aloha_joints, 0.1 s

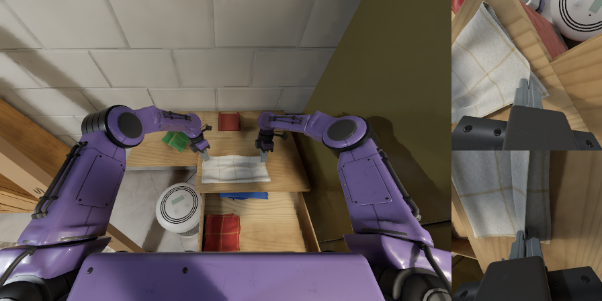R joints 97 14 38 59 -19 -86 -48, 542 -195 870, -34 -4 -94, 93 13 -35, 6. L joints 104 2 20 64 12 -64 162, 546 102 871, -24 -24 -94, 66 66 -34, 2. Torso joints 824. Base. Head 0 54. Camera 123 0 1530, 58 0 -81, 0 -100 0
[1.822, 0.029, 0.346, 1.114, 0.215, -1.117, 2.820, 0.02, 1.690, 0.243, 0.658, 1.022, -0.331, -1.503, -0.841, 0.07, 0.824, 0.000, 0.000, 0.000, -0.001, 0.949]

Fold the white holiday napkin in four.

[1.825, 0.029, 0.344, 1.118, 0.213, -1.115, 2.819, 0.00, 1.691, 0.244, 0.657, 1.024, -0.332, -1.504, -0.841, 0.00, 0.824, 0.000, 0.000, 0.000, -0.001, 0.946]
